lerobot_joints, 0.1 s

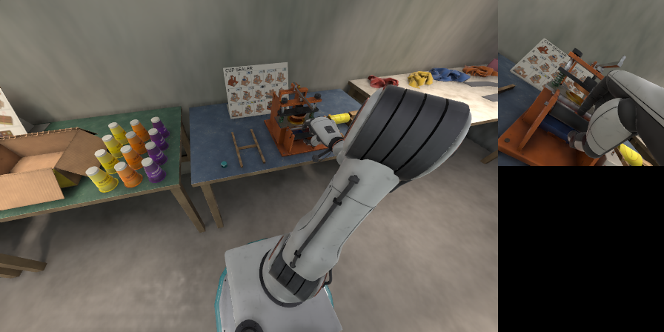R joints 52 13 127 95 66 -160, 579 -309 116, 64 0 -77, 77 -2 64, 21, tips 21 37 176, 21 97 178, 9 61 101, -14 58 88, -31 56 80. Torso joints 336. Base. Head -15 50. Camera 15 135 658, 62 -17 -77, -26 -97 0
{"j1.pos": 52.5, "j2.pos": 13.4, "j3.pos": 126.9, "j4.pos": 95.0, "j5.pos": 65.8, "j6.pos": -160.1, "grip.pos": 15, "thumb_x.pos": 21.2, "thumb_y.pos": 37.0, "thumb_z.pos": 176.1, "index_x.pos": 21.1, "index_y.pos": 96.8, "index_z.pos": 178.2, "middle_x.pos": 9.0, "middle_y.pos": 60.8, "middle_z.pos": 101.0, "ring_x.pos": -13.9, "ring_y.pos": 58.1, "ring_z.pos": 87.6, "little_x.pos": -31.1, "little_y.pos": 56.4, "little_z.pos": 80.2, "t1.pos": 336.2, "forward.pos": 0.0, "left.pos": 0.0, "turn_left.pos": 0.0, "pan.pos": -15.0, "tilt.pos": 50.1}

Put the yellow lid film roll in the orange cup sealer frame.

{"j1.pos": 53.3, "j2.pos": 11.4, "j3.pos": 127.3, "j4.pos": 93.3, "j5.pos": 65.6, "j6.pos": -158.1, "grip.pos": 15, "thumb_x.pos": 21.4, "thumb_y.pos": 36.8, "thumb_z.pos": 176.1, "index_x.pos": 20.9, "index_y.pos": 96.2, "index_z.pos": 178.1, "middle_x.pos": 9.0, "middle_y.pos": 60.8, "middle_z.pos": 104.0, "ring_x.pos": -14.0, "ring_y.pos": 58.3, "ring_z.pos": 89.9, "little_x.pos": -30.7, "little_y.pos": 56.2, "little_z.pos": 82.0, "t1.pos": 336.2, "forward.pos": 0.0, "left.pos": 0.0, "turn_left.pos": 0.0, "pan.pos": -14.9, "tilt.pos": 50.0}
